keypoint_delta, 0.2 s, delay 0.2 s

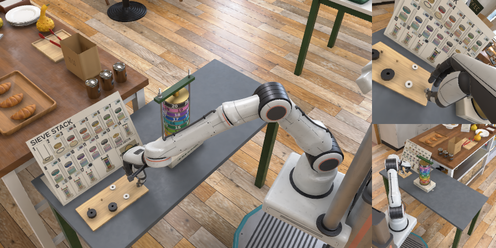R -202 1236 897, 0 100 0, -66 0 75, 23, tips 22 44 177, 34 89 178, 9 88 177, -14 58 93, -30 56 84. Base. Camera 1303, 0 72 70, 100 0 0

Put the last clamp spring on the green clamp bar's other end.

R500512499501499501501499501t500500500i500500500m500499500r500500500l500500499 B500500500
